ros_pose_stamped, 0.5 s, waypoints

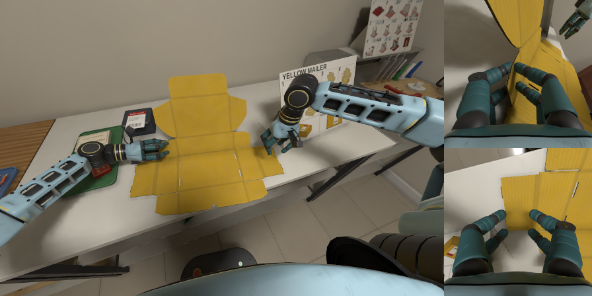R 433 -267 89, 4 0 -100, 4 100 0, 35, tips 19 -26 131, 19 25 131, -19 26 131, -19 -26 131. L 535 137 51, 23 -92 -31, -85 -34 40, 0, tips 19 0 127, 19 -13 130, -19 -11 129, -19 2 128. Base. Head -10 50. Camera 129 -14 502, 63 -12 -77, -18 -98 0
right_pose: {position: {x: 0.4333, y: -0.2670, z: 0.0891}, orientation: {x: 0.019, y: 1.000, z: -0.001, w: 0.018}}
right_gripper: {position: 0.0349}
right_thumb: {thumb_x: 0.0185, thumb_y: -0.0257, thumb_z: 0.1311}
right_index: {index_x: 0.0186, index_y: 0.0254, index_z: 0.1313}
right_middle: {middle_x: -0.0186, middle_y: 0.0256, middle_z: 0.1312}
right_ring: {ring_x: -0.0186, ring_y: -0.0258, ring_z: 0.1310}
left_pose: {position: {x: 0.5354, y: 0.1368, z: 0.0509}, orientation: {x: 0.730, y: -0.349, z: 0.373, w: 0.454}}
left_gripper: {position: 0.0000}
left_thumb: {thumb_x: 0.0187, thumb_y: 0.0002, thumb_z: 0.1274}
left_index: {index_x: 0.0186, index_y: -0.0126, index_z: 0.1297}
left_middle: {middle_x: -0.0186, middle_y: -0.0112, middle_z: 0.1287}
left_ring: {ring_x: -0.0186, ring_y: 0.0018, ring_z: 0.1281}
base: {forward: 0.0000, left: 0.0000, turn_left: 0.000}
head: {pan: -0.182, tilt: 0.878}

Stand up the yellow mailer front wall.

right_pose: {position: {x: 0.4341, y: -0.2669, z: 0.0808}, orientation: {x: 0.018, y: 1.000, z: -0.002, w: 0.018}}
right_gripper: {position: 0.0351}
right_thumb: {thumb_x: 0.0185, thumb_y: -0.0268, thumb_z: 0.1311}
right_index: {index_x: 0.0186, index_y: 0.0258, index_z: 0.1313}
right_middle: {middle_x: -0.0186, middle_y: 0.0265, middle_z: 0.1311}
right_ring: {ring_x: -0.0186, ring_y: -0.0261, ring_z: 0.1311}
left_pose: {position: {x: 0.5280, y: 0.1390, z: 0.0482}, orientation: {x: 0.588, y: -0.490, z: 0.454, w: 0.456}}
left_gripper: {position: 0.0003}
left_thumb: {thumb_x: 0.0186, thumb_y: -0.0124, thumb_z: 0.1196}
left_index: {index_x: 0.0186, index_y: 0.0164, index_z: 0.1108}
left_middle: {middle_x: -0.0186, middle_y: 0.0124, middle_z: 0.1151}
left_ring: {ring_x: -0.0186, ring_y: -0.0219, ring_z: 0.1116}
